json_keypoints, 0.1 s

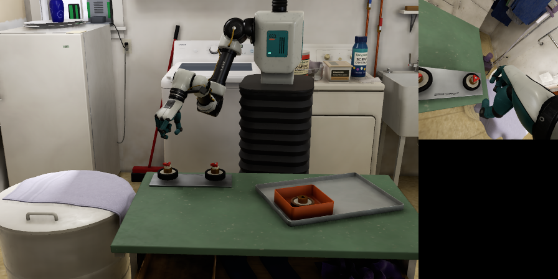R 504 -348 963, 0 0 -100, 92 -39 0, 27, tips 16 17 107, 17 76 108, 6 43 74, -10 40 66, -21 39 60. Base. Camera 2097 118 1494, -93 -19 -31, -20 98 -1
{"arm": {"points": [504.3, -348.7, 1083.1, 482.4, -339.0, 963.2, 526.1, -357.6, 963.1], "thumb": [15.7, 17.2, 106.6], "index": [16.5, 76.1, 107.7], "middle": [6.5, 43.3, 74.0], "ring": [-9.7, 40.0, 66.1], "little": [-21.4, 38.8, 59.6]}, "base": [0.0, 0.0, 0.000]}

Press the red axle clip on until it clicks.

{"done": true}
